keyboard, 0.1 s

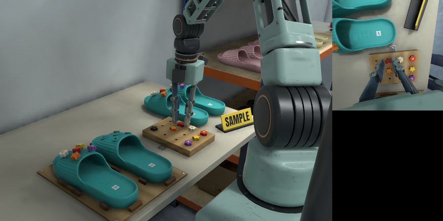R 70 488 1009, 0 100 1, 87 1 -49, 27. Base. Camera 535, 2 42 91, 100 -5 0

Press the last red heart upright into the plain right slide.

> f1 s1
